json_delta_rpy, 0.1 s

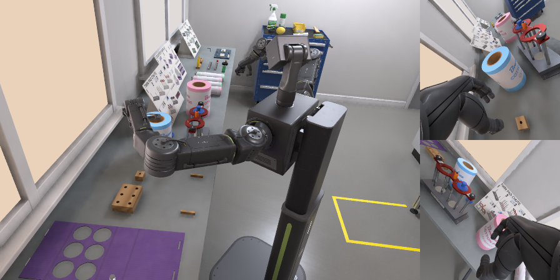R 502 -480 1101, 0 0 -100, 77 64 0, 20, tips 14 16 91, 14 61 91, 5 36 62, -9 33 56, -18 33 50. L 525 277 1054, 1 -1 -100, -75 66 -1, 39, tips 12 -13 105, 20 -65 105, 6 -65 105, -9 -34 55, -18 -33 49. Base. Camera -307 982 1735, 48 -69 -55, -80 -60 5

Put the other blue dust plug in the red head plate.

{"left": {"position": {"x": -2.7, "y": 28.5, "z": -2.1}, "rotation": {"roll": 0.0, "pitch": 0.1, "yaw": 0.2}}}
